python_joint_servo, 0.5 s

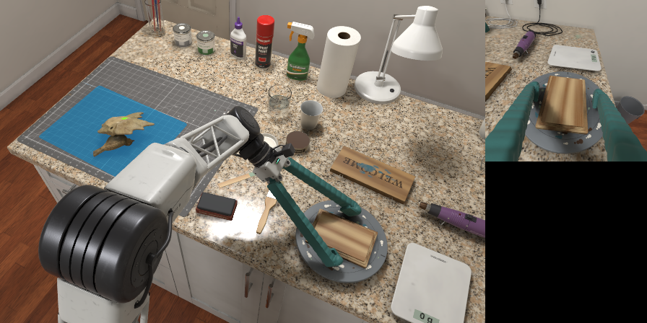R joints -5 20 103 125 -74 120, 799 -259 965, 0 -79 -61, -100 0 0, 143. Torso joints 185. Camera 192 -241 1951, 56 26 -78, 44 -90 2
arm.servo_j([-0.089, 0.347, 1.800, 2.178, -1.292, 2.088])
arm.gripper.move(0.143)
torso.move(0.185)

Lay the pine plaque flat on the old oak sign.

arm.servo_j([-0.087, 0.347, 1.802, 2.176, -1.287, 2.087])
arm.gripper.move(0.122)
